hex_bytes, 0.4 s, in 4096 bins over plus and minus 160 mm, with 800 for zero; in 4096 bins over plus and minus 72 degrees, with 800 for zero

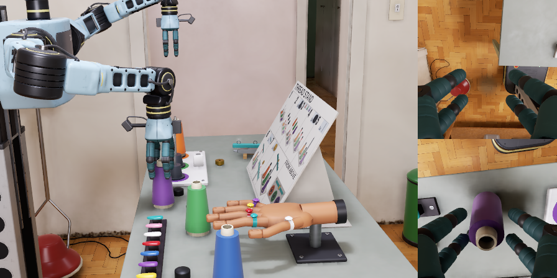R -128 414 1217, 0 100 0, 6 0 100, 48, tips 19 -32 132, 19 33 131, -19 32 131, -19 -32 131. L -144 200 1920, 0 100 0, 6 0 -100, 50, tips 19 33 131, 19 -33 131, -19 -33 131, -19 33 131. Base. Camera 510, -1 27 96, 100 3 0

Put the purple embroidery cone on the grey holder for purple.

800800800800800800CF780089880180073D80180076380C80089A8028008008008008008008D9800800800800800800800800800800800800800800800
